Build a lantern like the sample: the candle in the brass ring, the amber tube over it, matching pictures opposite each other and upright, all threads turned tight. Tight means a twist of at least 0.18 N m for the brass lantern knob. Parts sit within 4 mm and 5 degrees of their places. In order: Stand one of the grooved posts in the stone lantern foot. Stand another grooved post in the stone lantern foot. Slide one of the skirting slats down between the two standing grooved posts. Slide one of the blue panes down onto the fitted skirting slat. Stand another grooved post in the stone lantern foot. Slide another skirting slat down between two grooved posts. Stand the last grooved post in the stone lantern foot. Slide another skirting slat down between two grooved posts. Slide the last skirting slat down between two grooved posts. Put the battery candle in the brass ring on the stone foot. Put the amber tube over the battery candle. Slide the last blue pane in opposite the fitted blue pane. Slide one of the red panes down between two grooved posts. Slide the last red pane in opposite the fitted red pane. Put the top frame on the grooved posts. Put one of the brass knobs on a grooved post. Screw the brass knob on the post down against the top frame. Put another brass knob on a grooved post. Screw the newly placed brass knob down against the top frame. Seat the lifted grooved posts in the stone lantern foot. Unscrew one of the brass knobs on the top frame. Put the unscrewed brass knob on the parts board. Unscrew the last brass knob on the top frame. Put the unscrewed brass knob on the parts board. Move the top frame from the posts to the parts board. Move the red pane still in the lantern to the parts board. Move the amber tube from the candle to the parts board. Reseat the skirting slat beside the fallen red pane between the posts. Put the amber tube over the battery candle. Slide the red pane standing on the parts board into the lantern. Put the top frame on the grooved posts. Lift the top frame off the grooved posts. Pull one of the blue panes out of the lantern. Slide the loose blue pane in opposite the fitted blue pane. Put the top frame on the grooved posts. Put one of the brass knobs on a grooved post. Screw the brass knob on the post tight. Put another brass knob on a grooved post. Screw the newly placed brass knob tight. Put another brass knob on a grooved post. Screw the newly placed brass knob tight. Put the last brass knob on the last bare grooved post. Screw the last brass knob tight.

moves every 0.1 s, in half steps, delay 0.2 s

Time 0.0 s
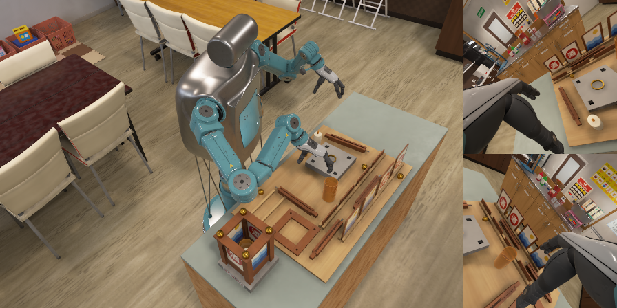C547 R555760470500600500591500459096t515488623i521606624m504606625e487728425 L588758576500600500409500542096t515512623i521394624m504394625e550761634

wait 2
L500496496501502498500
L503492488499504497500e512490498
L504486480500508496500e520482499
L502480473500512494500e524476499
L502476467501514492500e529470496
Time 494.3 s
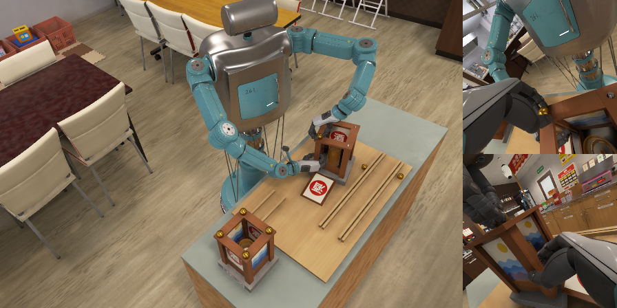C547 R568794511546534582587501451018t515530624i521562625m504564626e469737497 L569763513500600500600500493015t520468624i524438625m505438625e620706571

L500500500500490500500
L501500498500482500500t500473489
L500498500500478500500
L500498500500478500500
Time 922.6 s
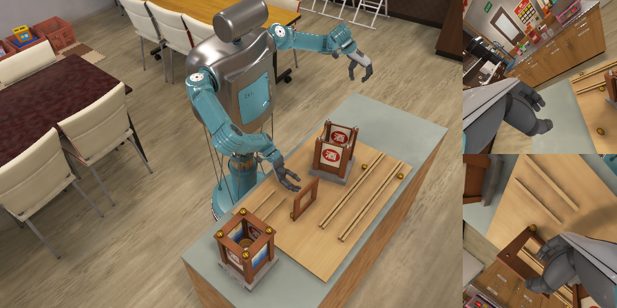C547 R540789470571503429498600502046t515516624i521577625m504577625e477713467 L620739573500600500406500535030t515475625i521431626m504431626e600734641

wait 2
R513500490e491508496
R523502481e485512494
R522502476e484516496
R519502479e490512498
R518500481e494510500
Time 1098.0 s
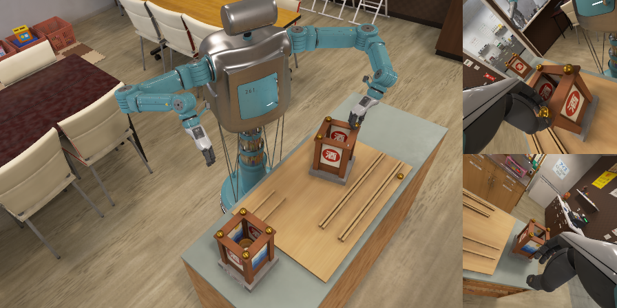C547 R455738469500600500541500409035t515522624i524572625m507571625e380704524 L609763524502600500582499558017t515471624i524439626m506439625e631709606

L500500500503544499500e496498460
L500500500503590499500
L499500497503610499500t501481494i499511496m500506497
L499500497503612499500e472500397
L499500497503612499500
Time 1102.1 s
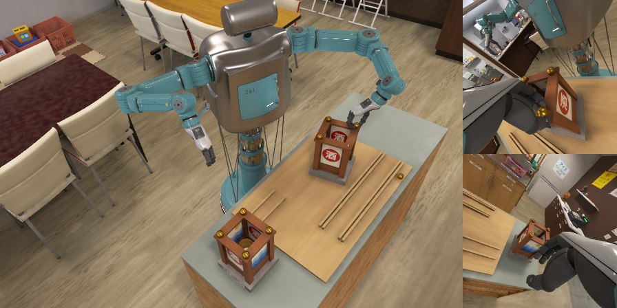C547 R455738469500600500541500409035t515522624i524572625m507571625e380705524 L610763525500600500600500508017t516468624i524438625m506436625e630709595

L499500497501614498500e459494417
L498500499501614498500t499489497i499505499m500505498e461484429
L498500499501584496500t499495498i499502499m500502499
Lt500500499i500499500m500499500
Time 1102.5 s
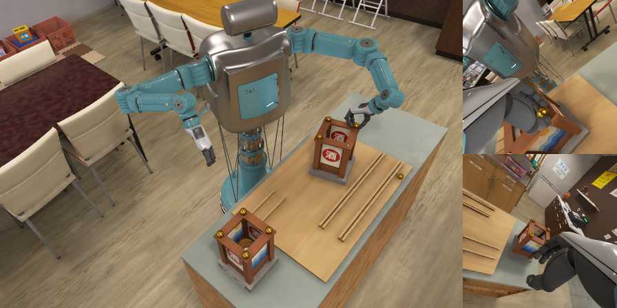C547 R455738469500600500541500409035t515522624i524572625m507571625e380704524 L610764524499600499574500433017t516469624i524438625m506436625e622708575

L502500501501478498500t500501500
L502500501501428498500t500502500i500499500m500498500e521502534
L502500501501398498500t500502500i500498500m500498500
L502500501500390500500t500503500i500497500m500497500
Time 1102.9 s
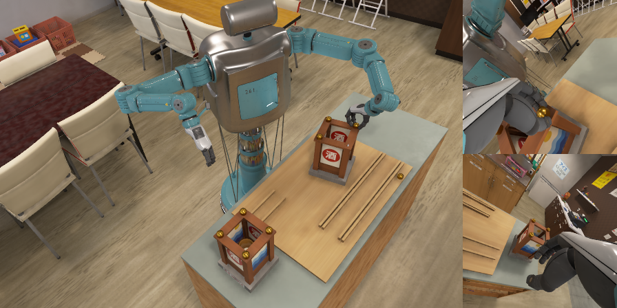C547 R455738469500600500541500409035t515522624i524572625m507571625e380704524 L609763524500600500566500425021t516471624i524436625m506434625e619706571

L502500501500388500500t500505500i500494500m500496500e538498590
L501498503500388500500t499504501
L501498503500388500500t499503501i500497500
L501500503498388499500
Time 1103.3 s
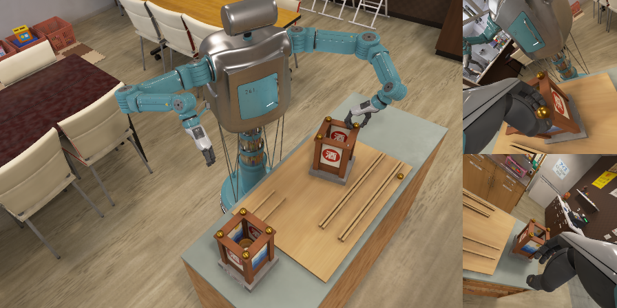C547 R455738469500600500541500409035t515522624i524572625m507571625e380704524 L610764524501600501600499496029t516474624i524431625m506430625e627707585

L499500502498392499500t500501500e511490597
L499500502498400499500
L499500502497406501500t500498500i499499500
L497500501499412502500t500493499i499502500m500502500
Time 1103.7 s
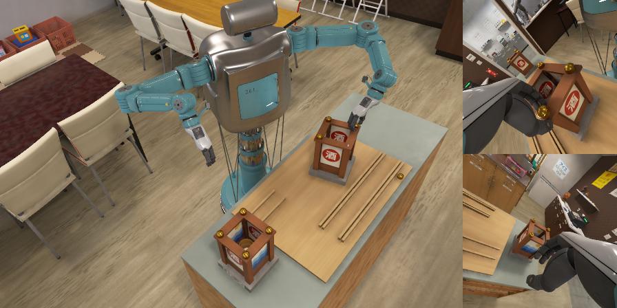C547 R455738469500600500541500409035t515522624i524572625m507571625e380704524 L610763525501600501572498569032t515477624i524430625m506429625e631706607

L497498501499418502500t500499500i500499500m500499500
L498500499500420500500t500496499i500502500m500502500
L498500499500418500500t500500501
L499500497500420500500t500497500i500504500m500504500
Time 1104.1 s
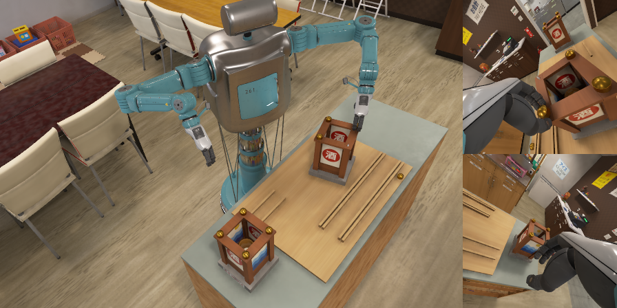C547 R455738469500600500541500409035t515522624i524572625m507571625e380704524 L609763525500600501518499598029t515473624i524430625m506430625e631705617

L501498498498446499500i500504500m500504500
L501498498498480499500t500497500i500504500m500504500e500512494
L502500501500526500500t500499500i500499500m500499500
L502502501502564501500t501494498i500502499m500502499
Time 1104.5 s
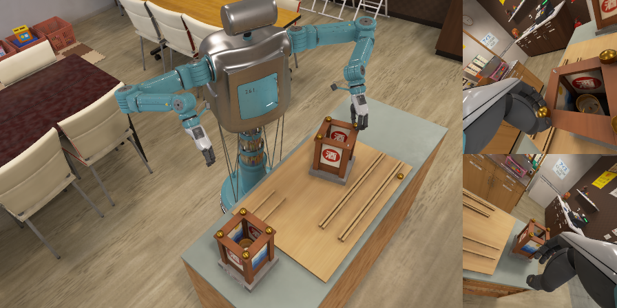C547 R455738469500600500541500409035t515522624i524572625m507571625e380704524 L609763525500600500472500596023t515471624i524434625m506434625e631705615

L503500499499580502500t501489497i499504499m500504499
L503500499499584502500t501488496i499506498m500506498
L503500499498584499500t500488497i499506499m500506498
L501500498498586499500t500487496i499507498
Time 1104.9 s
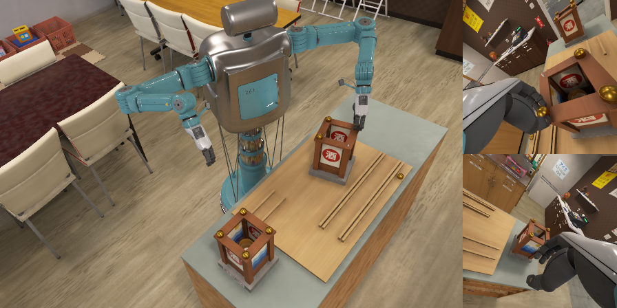C547 R455738469500600500541500409035t515522624i524572625m507571625e380705524 L609764525499600501516499599019t516468623i524434625m506435625e631707618

L500498500500592500500m500507498
L498498499500598500500t500487496i499507498e498502428
L499500497500606500500
L499500497500610500500
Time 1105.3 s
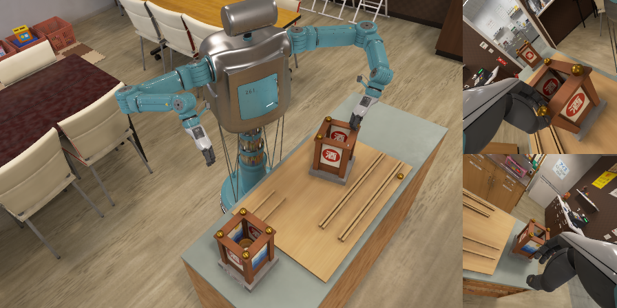C547 R455738469500600500541500409035t515522624i524572625m507571625e380705524 L610763525500600501573499569018t516468623i524435625m506435625e631708611

L498500499500612500500e479504395
L498500499500612500500
L500498500501612498500e465490403
L500500500501612498500
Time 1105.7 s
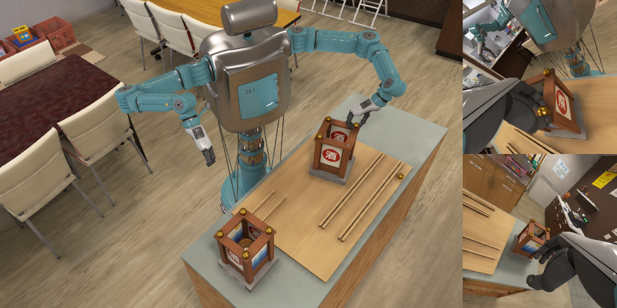C547 R455738469500600500541500409035t515522624i524572625m507571625e380704524 L610764524500600500600500495018t516468624i524435625m506435625e629709591

L500500500499612497500e462486423
L498500499501600498500
L500498500501558498500t499487496m500507497
L502498501501520498500
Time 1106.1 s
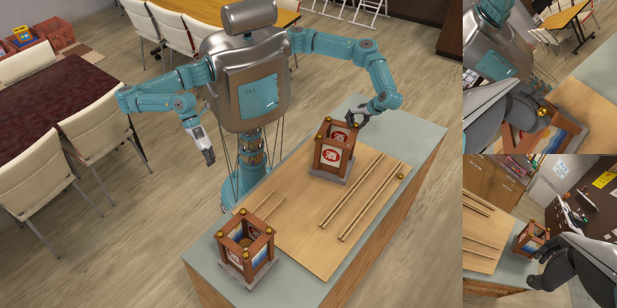C547 R455738469500600500541500409035t515522624i524572625m507571625e380704524 L609764524500600500566500425018t516468624i524435625m506435625e621707573

hold
hold
hold
L500500500500498500500t499488497i499506499m500506498
L500500500500488500500t499495499i500503500m500503499e502492505
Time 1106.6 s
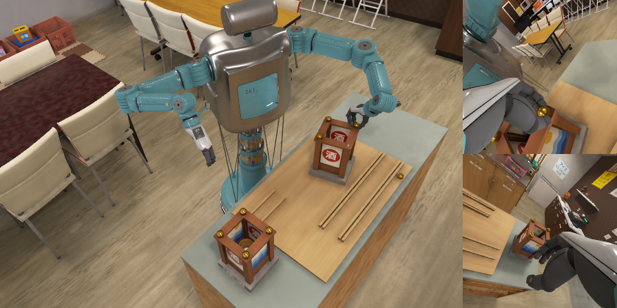C547 R455738469500600500541500409035t515522624i524572625m507571625e380704524 L610763524500600500552500415018t516468624i524435625m506436625e619707569

L500498500500450500500t500501500i500499500m500499500
L500500500500412500500
L501500503500392500500t501501500i500498500m500498500e538504568
L501500503500390500500t501502500i500498500m500498500
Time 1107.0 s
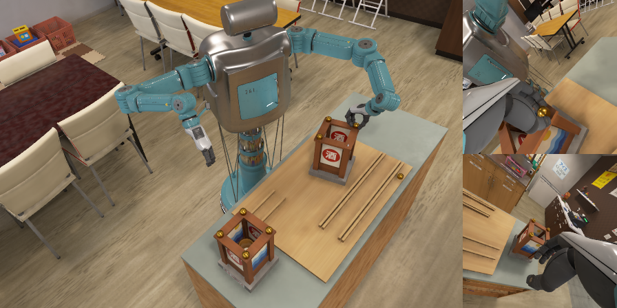C547 R455738469500600500541500409035t515522624i524572625m507571625e380704524 L609763524501600500571500430020t515469624i524434625m506434625e620706571

L501498503500388500500t501503500i500496500m500496500
L499500502500388500500t501503500e532500605
L501500503497388501500t500504500i500498500
L499500502497390501500t500504500m500499500e516490601
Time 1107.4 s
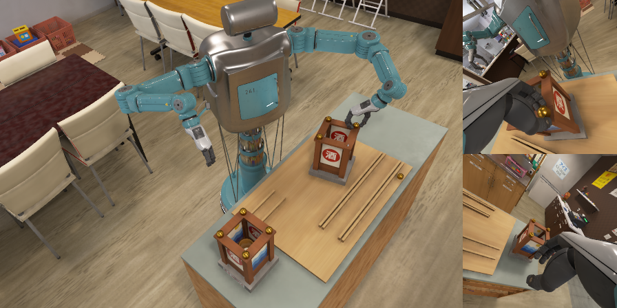C547 R455738469500600500541500409035t515522624i524572625m507571625e380705524 L610763525501600501600499504026t516472624i524431625m506432625e628707588

L500500500497396501500m500499500
L498500499498404499500t499501500m500500501
L499500502500410500500t500498500m500501500
L497498501499416502500t500493499i499502500m500503499
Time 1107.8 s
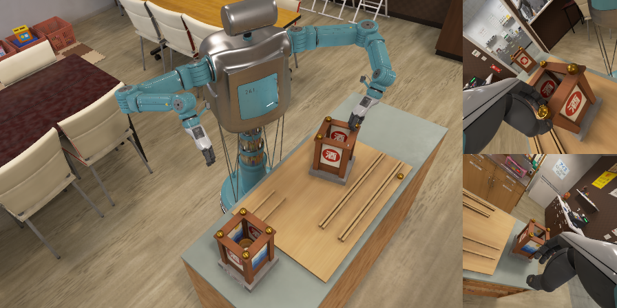C547 R455738469500600500541500409035t515522624i524572625m507571625e380705524 L610764525501600501568499573031t516476624i524430625m506430625e631705608

L497500501499418502500t501489498i499504499m500505498
L498500499499418502500t500501500i500500501m500501500
L498500499500418500500i501503501m500503501
L501498498498426499500t500503501i500499501m500499501
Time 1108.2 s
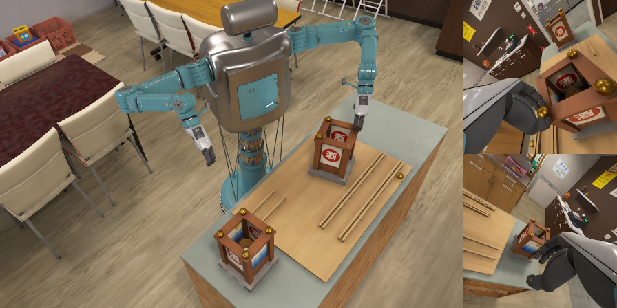C547 R455738469500600500541500409035t515522624i524572625m507571625e380705524 L609763525500600501513499599022t516469623i523432625m506433624e631705617

L501498498498456499500t500493499i500503499m500503499e501510487
L501498498500494500500t501484497i499506498m500506498
L502502501502538501500t501483496i499507498m500507498
L502502501500570500500i499506499m500507498
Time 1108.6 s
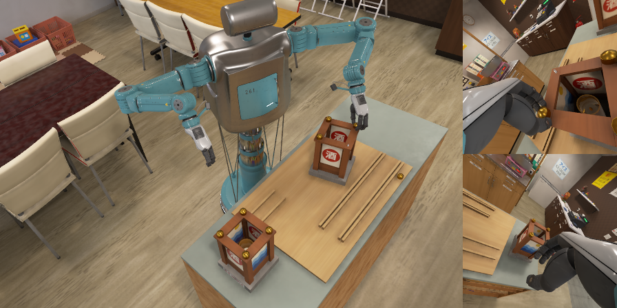C547 R455738469500600500541500409035t515522624i524572625m507571625e380705524 L609763525500600500473500596022t515470624i524433625m506434625e631706616

L503500499499582502500i499507498m500508497
L503502499499584502500t500486496
L503502499498584499500
L501500498498588499500
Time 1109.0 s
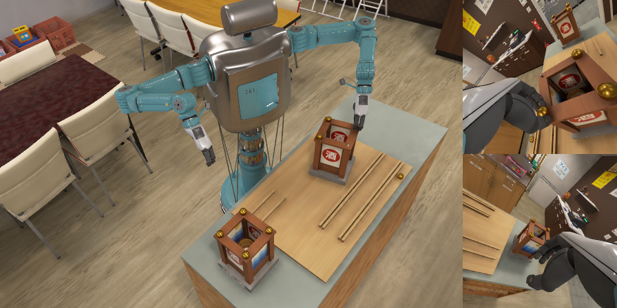C547 R455738469500600500541500409035t515522624i524572625m507571625e380705524 L610763525499600501521499598018t516468624i523435625m507435625e631706618

L501500498500594500500
L499500497500602500500
L499500497500608500500e491504408
L498500499500610500500
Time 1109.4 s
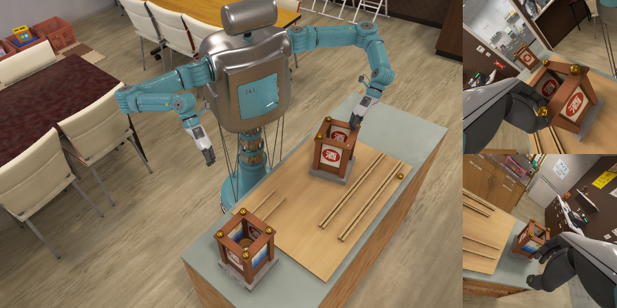C547 R455738469500600500541500409035t515522624i524572625m507571625e380705524 L610763525500600501570499571018t516468624i523435625m507436624e631708610

L498500499500612500500
L498502499500614500500e467494397
L498500499501614498500
L500500500501612496500
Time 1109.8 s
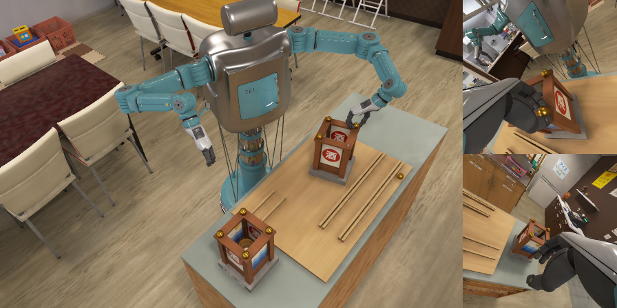C547 R455738469500600500541500409035t515522624i524572625m507571625e380704524 L610763524499600500599501490018t516468624i523435625m507436624e628709590

L500500500501612498500e461482429
L500500500501586498500t500493498i500503499m500503499
L500500500501542498500t500501500i500500501m500500501e487482480
L502500501501484498500i500499500m500499500
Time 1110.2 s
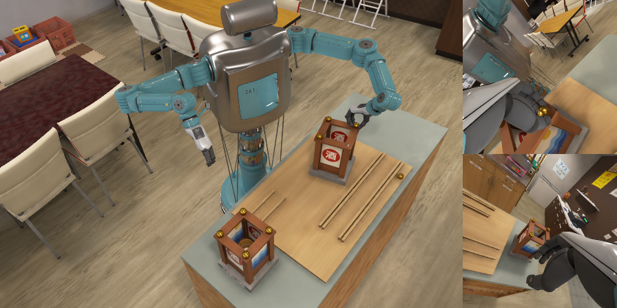C547 R455738469500600500541500409035t515522624i524572625m507571625e380704524 L609763524499600500562500421018t516468624i523435625m507436624e620707572

L502500501501432498500t500501500i500499500m500498500
L503500503500400500500t500501500i500498500m500498500
L501500503500390500500t500502500i500497500m500497500e538498577
L501500503500388500500t500504500i500496500m500496500
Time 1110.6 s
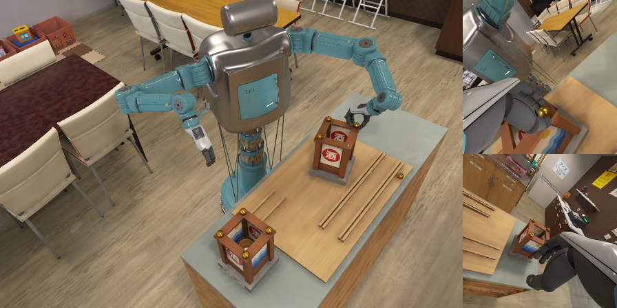C547 R455738469500600500541500409035t515522624i524572625m507571625e380705524 L609763524500600500577500437022t516470624i524433625m507434625e621706572

L500500500500386500500i500498500m500497500
L500500500500386500500t500504500
L501498503498388499500t500503500m500499500e521492605
L501498503497392501500
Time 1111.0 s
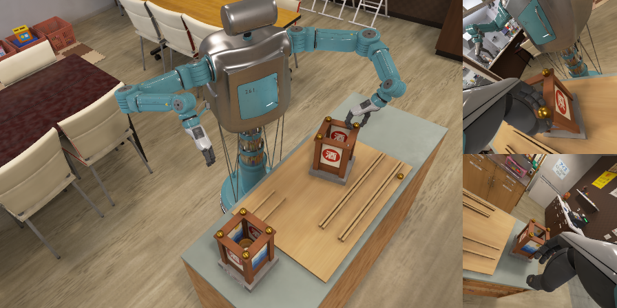C547 R455738469501600500541500409035t515522624i524572625m507571625e380704524 L610764524501600501599499514029t516474624i524430625m507430625e628706590

L499498502497400501500
L497500501498406499500t500499500
L498500499500412500500t500495500i500502500m500502500
L498498499499418502500t500499500i500501500m500501500
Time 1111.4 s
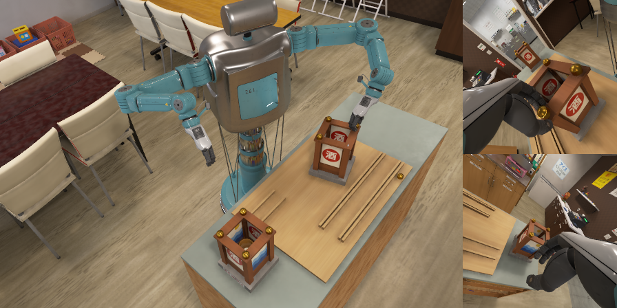C547 R455738469500600500541500409035t515522624i524572625m507571625e380704524 L610763525501600501562499579032t515476624i524430625m507430625e631705610

L497500501499420502500t500496500i500502500m500502500
L498500499500418500500t499500500i500501500m500500501
L498500499500418500500t500496500i500505500m500504500
L501498498498440499500m500505500e500510483
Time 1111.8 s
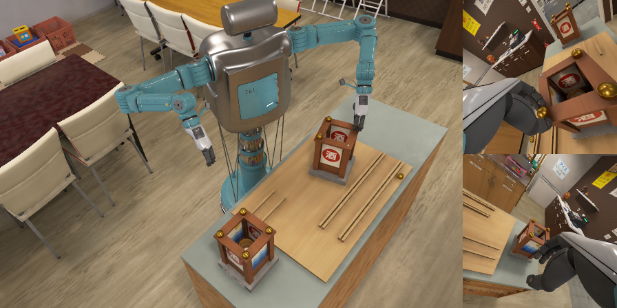C547 R455738469500600500541500409035t515522624i524572625m507571625e380704524 L609764525500600501506499600027t516473624i524431625m507431625e631704618

Lt500499500i500501500m500502500
L503500499500516500500t500493498i500502499m499504499
L502500501500554500500t501487496i499505498m499506497
L502500501499576502500t501485495i499507498m499507497
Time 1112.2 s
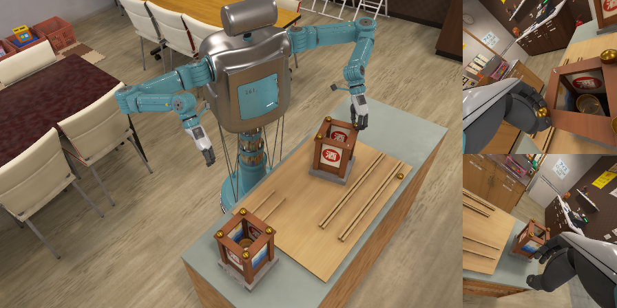C547 R455738469500600500541500409035t515522624i524572625m507571625e380705524 L609763525500600501474499597022t515471624i524435625m507434625e631706615

L503500499499582502500t500486496i499507498m500508497
L503500499500582500500
L503500499498584499500
L501498498498590499500t499487496
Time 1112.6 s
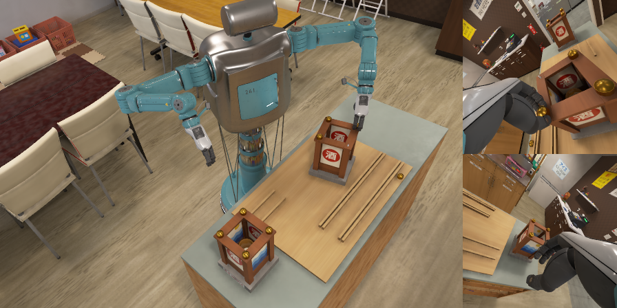C547 R455738469500600500541500409035t515522624i524572625m507571625e380705524 L609764525499600501527499596017t517468623i524436625m506435625e631706618

L501498498500596500500
L501500498500604500500
L499500497500610500500
L499500497500612500500
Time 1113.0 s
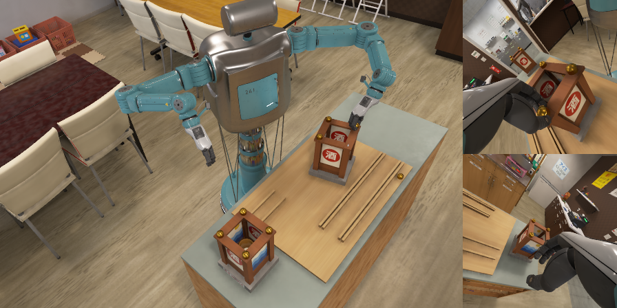C547 R455738469500600500541500409035t515522624i524572625m507571625e380705524 L610764525500600501581499559017t517468624i524436625m506435625e631707609

L499500497500612500500e473502395
L498500499501614498500
L498498499501614496500e461490403
L498500499503614497500
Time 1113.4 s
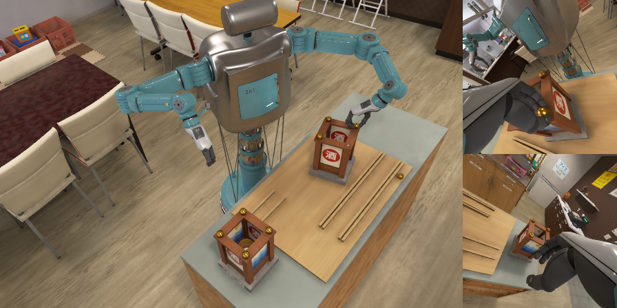C547 R455738469500600500541500409035t515522624i524572625m507571625e380705524 L610764524499600499598500482017t517468624i524436625m506435625e628709588

L498500499501608498500e464478434
L500498500501572498500
L500498500t498487496m500507497
hold
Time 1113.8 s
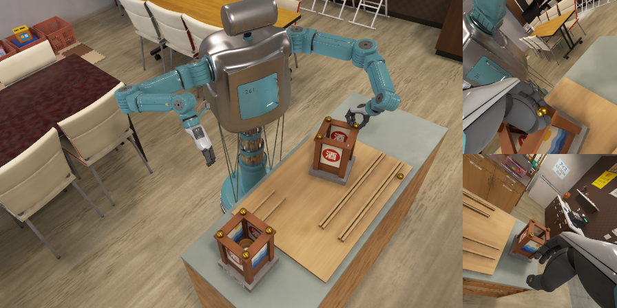C547 R455738469500600500541500409035t515522624i524572625m507571625e380704524 L609764524499600499557500418017t517468624i524436625m506435625e620707571

hold
Lt499493498i499503499m500504499
L500498500501490498500t501499500i500501500m500501500
L500500500500452500500t501501500i500499500m500499500e513500520
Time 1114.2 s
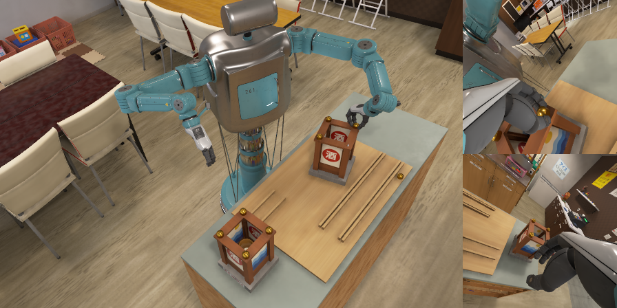C547 R455738469500600500541500409035t515522624i524572625m507571625e380704524 L610764524500600500553500415017t516468624i524436625m506435625e619706570

L502500501500412500500t501501500i500498500m500499500
L502500501500392500500t500502500i500498500m500498500
L501500503500388500500t500502500i500497500m500498500e539498582
L501500503500388500500t500504500i500497500m500497500
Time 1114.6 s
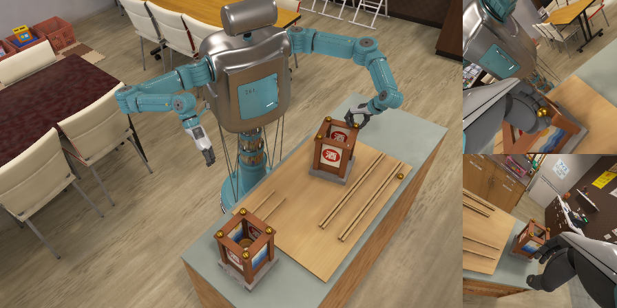C547 R455738469500600500541500409035t515522624i524572625m507571625e380705524 L610763524501600500584499445022t516470624i524434625m506433625e622706574

L501498503499388502500t500504500
L501500503499388502500t500504500i500499500
L501500503500390500500i500499500e516492603
L499500502498396499500t499502500
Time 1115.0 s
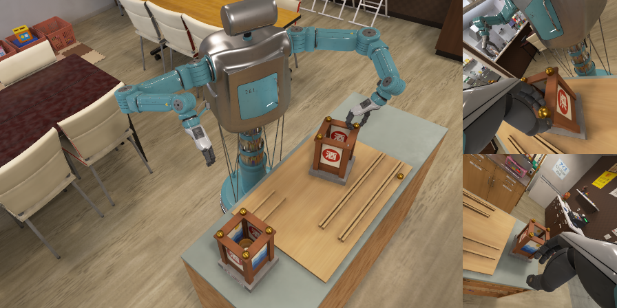C547 R455738469501600500541500409035t515522624i524572625m507571625e380704524 L610763525501600501597499524029t516474624i524431625m506430626e629706593

L497500501498400499500t499500501m500501500
L497502501499408502500t499498500m500502499
L498500499499416502500t499500500i500499500m500501499
L500500500499420502500t500498499i499500500m500501499
